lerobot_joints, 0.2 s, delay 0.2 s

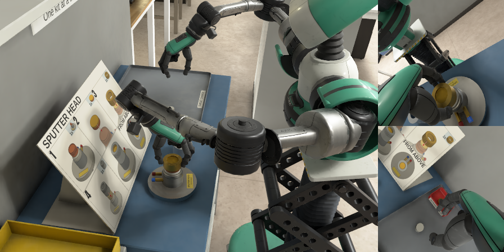R joints 127 78 -105 127 -100 66 -142, 469 -230 1019, 1 0 -100, 96 26 1, 46, tips 15 17 125, 24 77 125, 7 77 125, -10 41 66, -21 39 60. L joints 106 31 -101 78 126 -109 -130, 462 142 943, 1 -1 -100, 100 1 1, 45, tips 15 -18 124, 24 -78 125, 6 -78 126, -11 -43 56, -22 -41 51. Torso joints 220. Base. Camera 417 956 1643, 0 -81 -58, -100 -3 3
{"right_j1.pos": 126.9, "right_j2.pos": 77.5, "right_j3.pos": -105.3, "right_j4.pos": 127.3, "right_j5.pos": -100.2, "right_j6.pos": 65.6, "right_j7.pos": -142.0, "right_grip.pos": 48, "right_thumb_x.pos": 14.8, "right_thumb_y.pos": 16.6, "right_thumb_z.pos": 124.6, "right_index_x.pos": 24.0, "right_index_y.pos": 77.5, "right_index_z.pos": 125.4, "right_middle_x.pos": 6.5, "right_middle_y.pos": 77.3, "right_middle_z.pos": 124.8, "right_ring_x.pos": -9.8, "right_ring_y.pos": 40.7, "right_ring_z.pos": 66.4, "right_little_x.pos": -21.3, "right_little_y.pos": 39.3, "right_little_z.pos": 59.8, "left_j1.pos": 106.4, "left_j2.pos": 31.0, "left_j3.pos": -101.0, "left_j4.pos": 78.1, "left_j5.pos": 125.8, "left_j6.pos": -108.9, "left_j7.pos": -130.2, "left_grip.pos": 47, "left_thumb_x.pos": 15.2, "left_thumb_y.pos": -17.5, "left_thumb_z.pos": 124.2, "left_index_x.pos": 23.7, "left_index_y.pos": -77.9, "left_index_z.pos": 125.5, "left_middle_x.pos": 5.8, "left_middle_y.pos": -77.8, "left_middle_z.pos": 125.7, "left_ring_x.pos": -10.5, "left_ring_y.pos": -42.6, "left_ring_z.pos": 56.1, "left_little_x.pos": -21.9, "left_little_y.pos": -41.4, "left_little_z.pos": 51.2, "t1.pos": 220.3, "forward.pos": 0.0, "left.pos": 0.0, "turn_left.pos": 0.0}

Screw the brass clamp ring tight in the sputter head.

{"right_j1.pos": 126.9, "right_j2.pos": 77.5, "right_j3.pos": -105.3, "right_j4.pos": 127.3, "right_j5.pos": -100.2, "right_j6.pos": 65.6, "right_j7.pos": -142.1, "right_grip.pos": 48, "right_thumb_x.pos": 14.9, "right_thumb_y.pos": 16.5, "right_thumb_z.pos": 124.6, "right_index_x.pos": 24.0, "right_index_y.pos": 77.5, "right_index_z.pos": 125.4, "right_middle_x.pos": 6.5, "right_middle_y.pos": 77.3, "right_middle_z.pos": 124.8, "right_ring_x.pos": -9.8, "right_ring_y.pos": 40.7, "right_ring_z.pos": 66.4, "right_little_x.pos": -21.1, "right_little_y.pos": 39.4, "right_little_z.pos": 60.0, "left_j1.pos": 106.3, "left_j2.pos": 29.4, "left_j3.pos": -100.9, "left_j4.pos": 77.4, "left_j5.pos": 124.3, "left_j6.pos": -111.2, "left_j7.pos": -133.4, "left_grip.pos": 55, "left_thumb_x.pos": 15.7, "left_thumb_y.pos": -11.7, "left_thumb_z.pos": 124.3, "left_index_x.pos": 23.9, "left_index_y.pos": -82.6, "left_index_z.pos": 125.4, "left_middle_x.pos": 5.9, "left_middle_y.pos": -82.4, "left_middle_z.pos": 125.8, "left_ring_x.pos": -10.3, "left_ring_y.pos": -42.5, "left_ring_z.pos": 56.2, "left_little_x.pos": -21.3, "left_little_y.pos": -41.0, "left_little_z.pos": 51.5, "t1.pos": 220.4, "forward.pos": 0.0, "left.pos": 0.0, "turn_left.pos": 0.0}
